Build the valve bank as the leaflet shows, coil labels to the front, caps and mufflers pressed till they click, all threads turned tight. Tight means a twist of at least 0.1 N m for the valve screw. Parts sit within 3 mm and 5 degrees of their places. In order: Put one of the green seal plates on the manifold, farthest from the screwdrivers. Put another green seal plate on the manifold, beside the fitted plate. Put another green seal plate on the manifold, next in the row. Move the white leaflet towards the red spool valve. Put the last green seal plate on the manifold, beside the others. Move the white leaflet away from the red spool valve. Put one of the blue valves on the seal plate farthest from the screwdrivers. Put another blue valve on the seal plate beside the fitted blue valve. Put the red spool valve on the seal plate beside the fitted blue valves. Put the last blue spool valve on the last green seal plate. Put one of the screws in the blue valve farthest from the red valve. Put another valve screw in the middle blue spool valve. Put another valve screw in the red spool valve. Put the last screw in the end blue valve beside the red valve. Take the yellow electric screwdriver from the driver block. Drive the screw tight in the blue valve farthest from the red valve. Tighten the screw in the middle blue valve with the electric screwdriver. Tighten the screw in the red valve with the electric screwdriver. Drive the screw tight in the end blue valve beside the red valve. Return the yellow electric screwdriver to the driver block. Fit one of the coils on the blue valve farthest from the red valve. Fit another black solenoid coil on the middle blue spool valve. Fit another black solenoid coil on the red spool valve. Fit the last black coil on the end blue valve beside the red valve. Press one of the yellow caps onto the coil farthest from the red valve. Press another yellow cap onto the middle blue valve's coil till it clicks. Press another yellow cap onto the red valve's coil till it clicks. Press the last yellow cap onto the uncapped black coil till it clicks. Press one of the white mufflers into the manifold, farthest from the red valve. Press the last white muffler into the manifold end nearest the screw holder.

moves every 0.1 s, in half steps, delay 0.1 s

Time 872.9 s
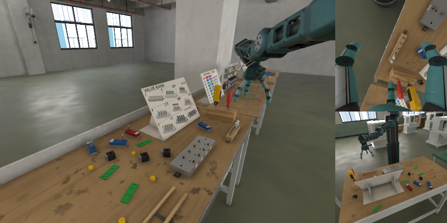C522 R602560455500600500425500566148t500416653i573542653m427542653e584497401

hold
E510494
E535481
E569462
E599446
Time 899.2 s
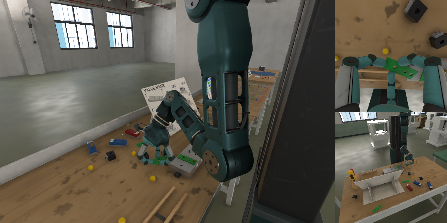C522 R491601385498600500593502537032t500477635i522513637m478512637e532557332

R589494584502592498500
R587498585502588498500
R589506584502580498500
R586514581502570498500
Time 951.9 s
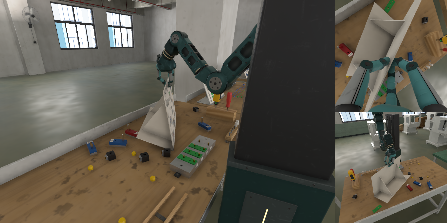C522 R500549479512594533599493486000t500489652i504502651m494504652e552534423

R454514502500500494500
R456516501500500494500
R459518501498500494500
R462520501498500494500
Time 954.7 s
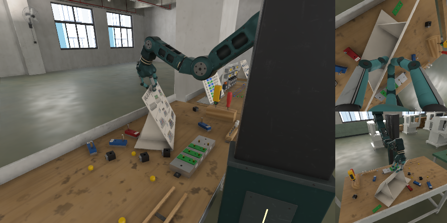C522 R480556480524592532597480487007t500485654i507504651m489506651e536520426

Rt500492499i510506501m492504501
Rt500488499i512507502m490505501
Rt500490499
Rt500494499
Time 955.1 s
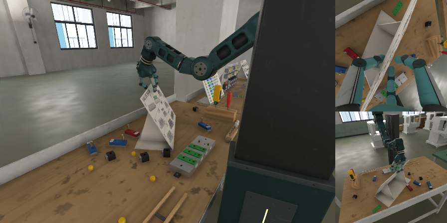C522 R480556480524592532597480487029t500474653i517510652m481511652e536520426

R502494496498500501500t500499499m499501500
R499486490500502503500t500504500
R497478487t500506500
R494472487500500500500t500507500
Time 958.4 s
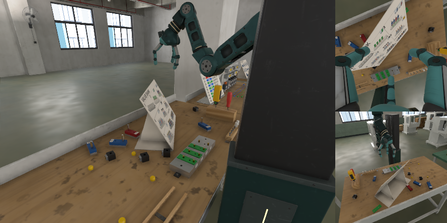C522 R503521479489598518599509511096t500438652i546527652m453527652e547520440

R577520510486482517500t500508500i489494493m510494495
R548528507488486508500t500509500i490494489m510494491
R520520502t500509500i495497493m510494487
R503508500t500512495i496498493m505497493
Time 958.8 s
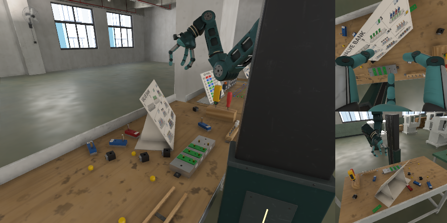C522 R517525481476597508595522521068t500449652i532518643m466520646e564525445

Rt500512491m503498494
Rt500511488i498499496
Rt500505494
Rt500503495
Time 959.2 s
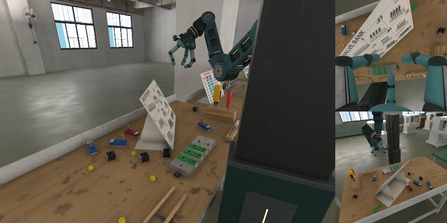C522 R517525481477597507595522521052t500464642i529517638m471517638e565526445

Rt500502499i499499500m501499500
R500500500t500502501i495497498m505497498 B502500501
Rt500500501i500500501m500500501 B503500501
Rt500500499i501501501m499501501 B504500502
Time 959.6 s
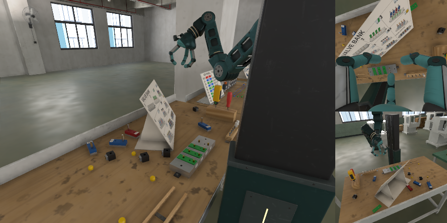C522 R517525481477597507595521521046t500466641i526515637m474515637e565526445

Rt500500497 B504500502
Ri501501500m499501500 B505500503
B506500504
B507500504
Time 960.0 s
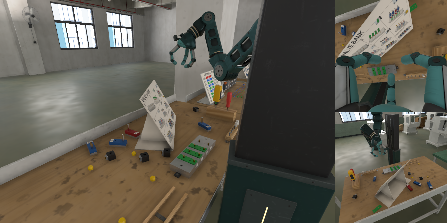C522 R517525483476597507595522522050t500467638i528516638m471516638e565526446

B508500504
B508500504
B509500505
B509500505
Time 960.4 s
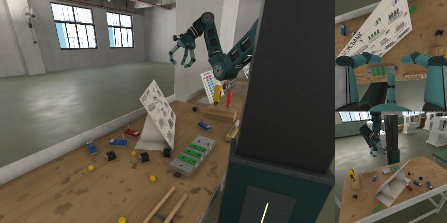C522 R517526485476597507595522523050t500466638i529517638m471517638e565526449

B510500505
B510500505
B510500506
B510500506
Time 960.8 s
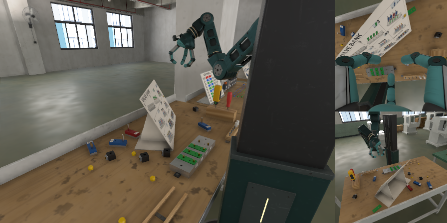C522 R517525488476597506595522525050t500466638i529517638m471517638e566526453

B511500506
B511500506
B511500506
B511500505
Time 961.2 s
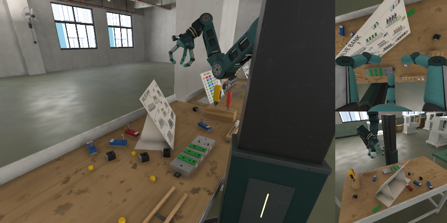C522 R517525491476597506594522526050t500466638i529517638m471517638e566526457

B511500505
B510500505
B509500506
B509500505
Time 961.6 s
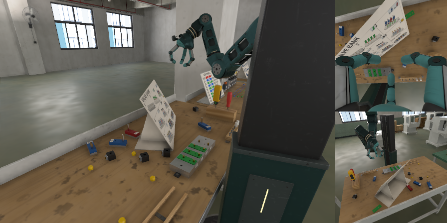C522 R517526494476597505594522528050t500466638i529517638m471517638e567526461

B509500505
B508500504
B507500504
B507500504
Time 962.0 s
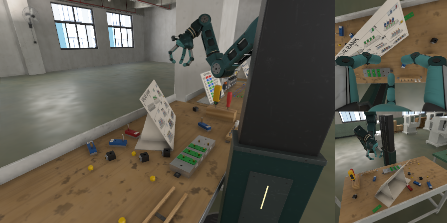C522 R516526497476597505593522529050t500466638i529517638m471517638e567526464

B506500503
B505500503
B504500502
B504500502
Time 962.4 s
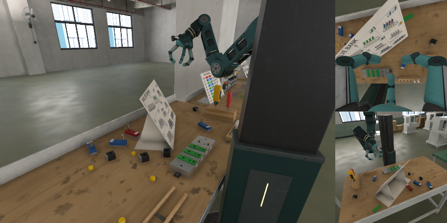C522 R516526498476597505593522530050t500466638i529517638m471517638e567526466

hold
hold
hold
hold
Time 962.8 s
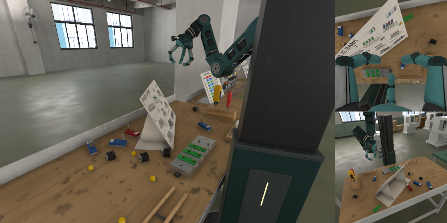C522 R516526499476597505593522530050t500466638i529517638m471517638e567526467

hold
hold
hold
hold
hold
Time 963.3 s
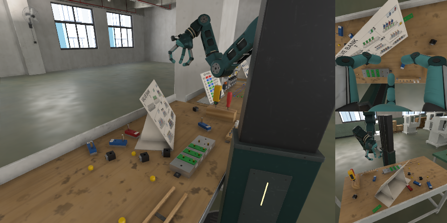C522 R516525499476597505593522530050t500466638i529517638m471517638e567526467

hold
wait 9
B500500501
B501500505
B503500513
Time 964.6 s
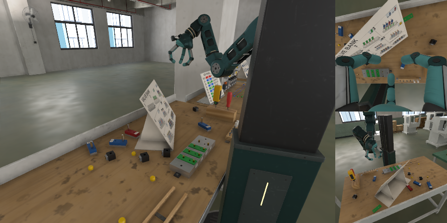C522 R516525499476597505593522530050t500466638i529517638m471517638e567526467

B505500523
B507500531
R498500501 B509500539
B511500546
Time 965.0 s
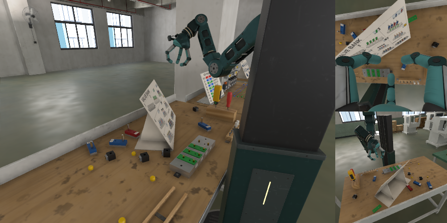C522 R511525496476597503591522536050t500466638i529517638m471517638e563526467

B513501554
R499500498 B514501560
B515501564
B516501570
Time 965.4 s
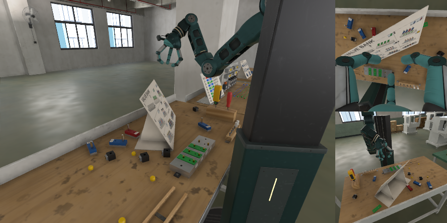C522 R497525487475597500584522549050t500466638i529517638m471517638e554526467

B517501574
B518501578
B519501580
B520502583
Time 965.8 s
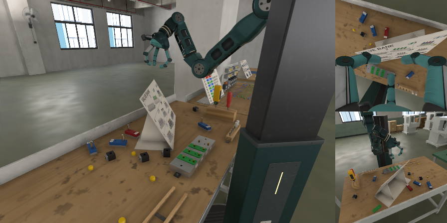C522 R481525471476597494571521567050t500466638i529517638m471517638e541526464

B520502584
B520502583
B519502581
R500500498 B519502580
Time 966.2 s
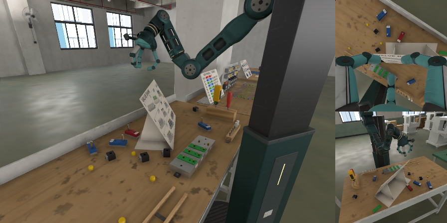C522 R468525450478597488553521582050t500466638i529517638m471517638e527526458

B518502577
B517501574
R500500500 B516501570
B515501565
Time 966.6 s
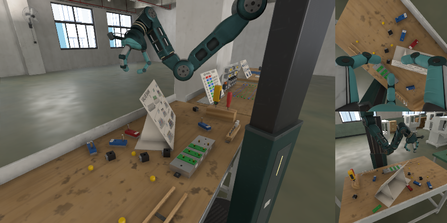C522 R460525427482597484532521592050t500466638i529517638m471517638e517526449

B514501560
B513501553
B511501546
B509501538
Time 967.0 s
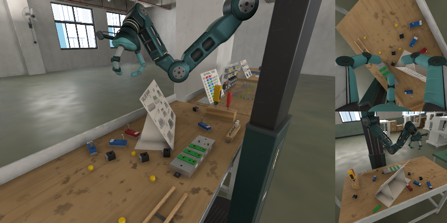C522 R458526409485597481515521597050t500466638i529517638m471517638e510526440

R501500503 B507501530
B505501522
B503501514
R502498501 B501501506
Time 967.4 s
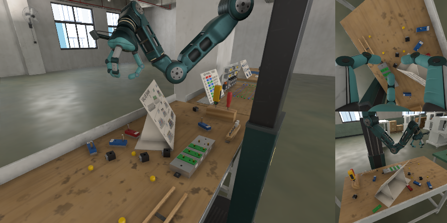C522 R459526399487597479505521598050t500466638i529517638m471517638e507526435

hold
hold
R500500500
hold
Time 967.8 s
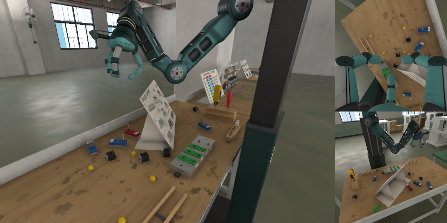C522 R459525398487597479504521598050t500466638i529517638m471517638e506526435

hold
R500504500 B500500500
R500512500e500514500
R502526501e498528499
R502540501e500540500
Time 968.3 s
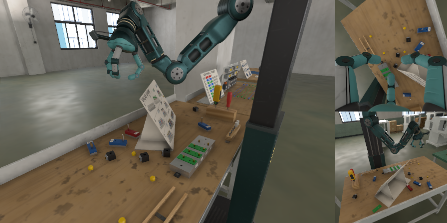C522 R459527398487597479504522598050t500466638i529517638m471517638e507527435

R500550500e504546501
R498550499e504546501
R500548500e503544499
R500542500e500542500
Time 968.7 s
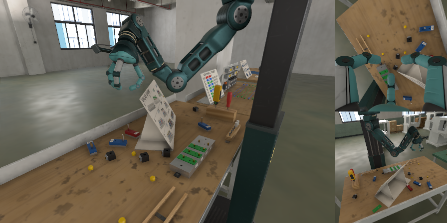C522 R459537398487597479504521598050t500466638i529517638m471517638e507536435

R500540500e500542500
R500540500e500540500
R500540500e500540500
R500538500e498538499
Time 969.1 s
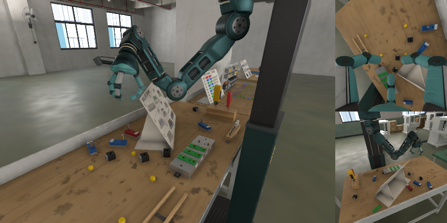C522 R459546398487597479504521598050t500466638i529517638m471517638e507546435

R500538500e500540500
R500538500e500540500
R502530501e494536498
R502516501e491522499
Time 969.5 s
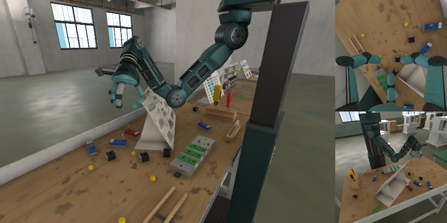C522 R459555398487597479504522598050t500466638i529517638m471517638e507554435

R500504500
hold
hold
hold
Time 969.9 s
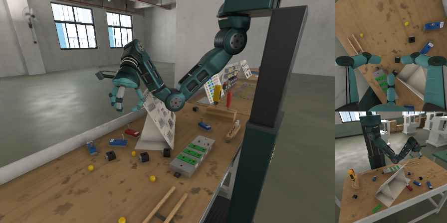C522 R459556398487597479504522598050t500466638i529517638m471517638e506557435

R501498503
R501478506496502502500
R503456517489506505500
R510436546482514505500
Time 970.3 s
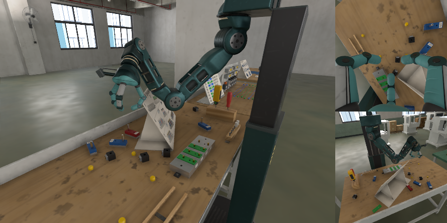C522 R459553399486596477505524597050t500466638i529517638m471517638e506556435

R515426576479520502500
R520432598480522501500
R522446610482522498500
R523460615486522495500
